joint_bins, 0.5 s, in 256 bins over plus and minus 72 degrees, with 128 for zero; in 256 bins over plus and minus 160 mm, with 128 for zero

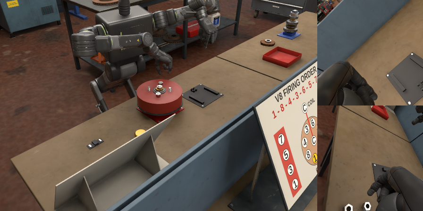R joints 115 26 -102 126 79 -47 39, 341 52 925, 0 0 -100, 35 94 0, 20, tips 15 23 125, 15 71 126, 7 44 74, -10 40 66, -21 39 60. L joints 122 69 -85 128 83 -88 60, 419 260 1046, 0 -1 -100, -100 -2 0, 0, tips 21 -44 81, 18 -48 125, 6 -44 74, -10 -40 66, -22 -39 60. Torso joints 215. Base. Camera 1424 -686 1639, -69 44 -58, 56 83 -3

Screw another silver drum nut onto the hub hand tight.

119 126 120 128 112 134 131 52 128 128 128 128 128 128 128 128 128 128 128 128 128 128 128 128 128 128 128 128 128 128 0 128 128 128 128 128 128 128 128 128 128 128 128 128 128 128 128 128 128 128
